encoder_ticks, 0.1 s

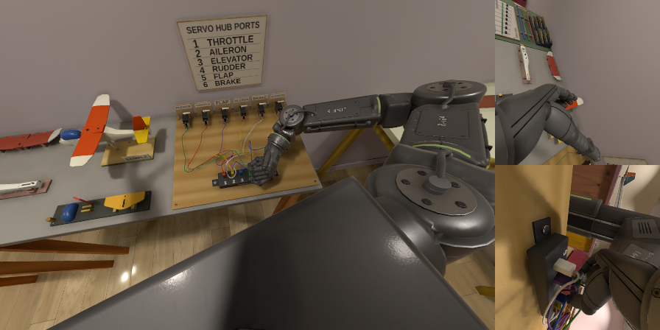R joints 71 73 -100 124 -38 57 10, 304 -124 46, 22 84 -50, -97 25 -2, 3, tips 14 27 90, 15 48 92, 5 37 53, -9 37 47, -18 35 43. L joints -12 106 42 140 -111 60 -12, 461 211 361, 68 -69 -25, -56 -71 43, 81, tips 13 10 103, 18 -89 104, 3 -89 105, -11 -90 102, -24 -88 86. Torso joints 703. Base. Head -26 60. Camera 112 -29 490, 45 -21 -87, -43 -90 0
2858,2876,915,3454,1619,2695,2163,3,14,27,90,15,48,92,5,37,53,-9,37,47,-18,35,43,1908,3259,2531,3646,787,2726,1908,81,13,10,103,18,-89,104,3,-89,105,-11,-90,102,-24,-88,86,703,0,0,2048,1757,2735

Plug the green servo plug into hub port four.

2860,2865,921,3428,1629,2711,2157,0,15,35,87,16,40,88,5,37,53,-9,36,47,-18,35,43,1908,3259,2531,3646,787,2726,1908,81,13,10,103,18,-89,104,3,-89,105,-11,-90,102,-24,-88,86,703,0,0,2048,1758,2733
